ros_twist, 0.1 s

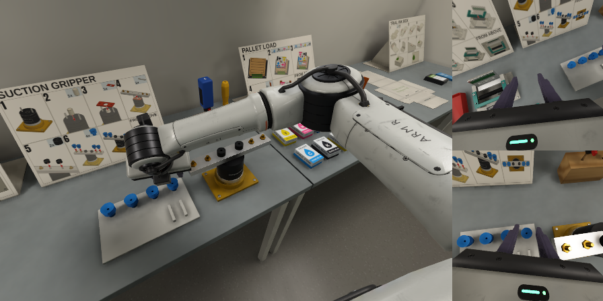R 547 2 76, 50 -5 -86, -10 -99 0, 46. L 456 407 212, 54 -5 -84, -10 -100 0, 55. Base. Camera 148 -28 521, 68 -24 -69, -34 -94 0

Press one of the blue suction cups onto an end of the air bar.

right_twist: {linear: {x: 0.000, y: 0.000, z: 0.000}, angular: {x: 0.00, y: 0.00, z: 0.00}}
right_gripper: {position: 0.046}
left_twist: {linear: {x: 0.000, y: 0.000, z: 0.000}, angular: {x: 0.00, y: 0.00, z: 0.00}}
left_gripper: {position: 0.055}
cmd_vel: {linear: {x: 0.000, y: 0.000}, angular: {z: 0.00}}
